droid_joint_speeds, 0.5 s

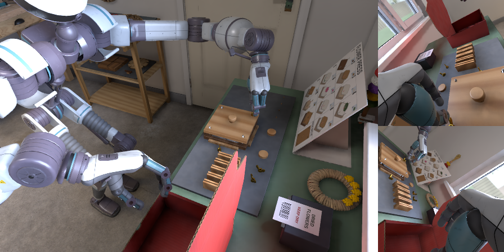R joints 112 81 -65 116 90 -42 -22, 739 -363 209, 47 0 -88, 57 76 31, 46, tips 22 25 153, 30 92 154, 6 91 154. L joints 111 46 -65 88 96 -66 -26, 850 170 111, 4 -7 -100, -47 88 -8, 1, tips 25 -48 152, 24 -81 154, 9 -56 79. Torso joints 278. Base. Camera 1014 -612 740, -38 64 -67, 89 45 -7

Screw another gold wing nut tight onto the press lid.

[0.00, 0.00, 0.00, 0.01, -0.01, 0.00, 0.01, 0.61, 0.000, 0.000, 0.000, 0.000, 0.000, 0.000, 0.000, 0.000, 0.000, 0.16, -0.73, -0.04, -0.86, 0.19, -0.35, -0.77, 0.86, -0.007, 0.024, 0.002, 0.000, -0.001, 0.000, -0.002, 0.003, 0.025, -0.001, 0.000, 0.000, -0.002]
